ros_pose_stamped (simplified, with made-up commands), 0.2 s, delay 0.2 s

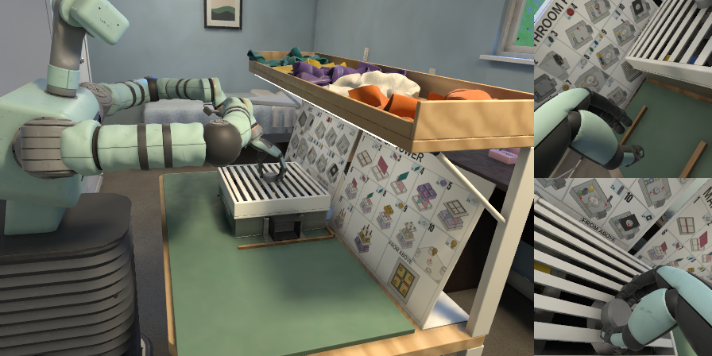R 593 -15 126, -1 -2 -100, 87 -49 0, 33, tips 12 17 104, 18 62 105, 3 63 105. L 554 231 145, 0 0 -100, -97 26 0, 26, tips 12 -20 104, 18 -58 105, 4 -58 105. Base. Camera 296 -978 521, 27 89 -37, 96 -27 4
right_pose: {position: {x: 0.5927, y: -0.0150, z: 0.1258}, orientation: {x: 0.864, y: 0.503, z: -0.008, w: 0.006}}
right_gripper: {position: 0.0334}
right_thumb: {thumb_x: 0.0122, thumb_y: 0.0166, thumb_z: 0.1039}
right_index: {index_x: 0.0181, index_y: 0.0618, index_z: 0.1047}
right_middle: {middle_x: 0.0028, middle_y: 0.0633, middle_z: 0.1048}
left_pose: {position: {x: 0.5540, y: 0.2310, z: 0.1449}, orientation: {x: -0.609, y: 0.793, z: 0.001, w: 0.000}}
left_gripper: {position: 0.0257}
left_thumb: {thumb_x: 0.0124, thumb_y: -0.0199, thumb_z: 0.1041}
left_index: {index_x: 0.0181, index_y: -0.0582, index_z: 0.1054}
left_middle: {middle_x: 0.0035, middle_y: -0.0583, middle_z: 0.1052}
base: {forward: 0.0000, left: 0.0000, turn_left: 0.000}

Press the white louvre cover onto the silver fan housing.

right_pose: {position: {x: 0.5906, y: -0.0159, z: 0.1433}, orientation: {x: 0.864, y: 0.503, z: -0.009, w: 0.006}}
right_gripper: {position: 0.0451}
right_thumb: {thumb_x: 0.0132, thumb_y: 0.0107, thumb_z: 0.1040}
right_index: {index_x: 0.0181, index_y: 0.0687, index_z: 0.1048}
right_middle: {middle_x: 0.0028, middle_y: 0.0680, middle_z: 0.1048}
left_pose: {position: {x: 0.5538, y: 0.2310, z: 0.1456}, orientation: {x: -0.609, y: 0.793, z: 0.001, w: 0.001}}
left_gripper: {position: 0.0259}
left_thumb: {thumb_x: 0.0125, thumb_y: -0.0200, thumb_z: 0.1041}
left_index: {index_x: 0.0180, index_y: -0.0582, index_z: 0.1053}
left_middle: {middle_x: 0.0035, middle_y: -0.0584, middle_z: 0.1052}
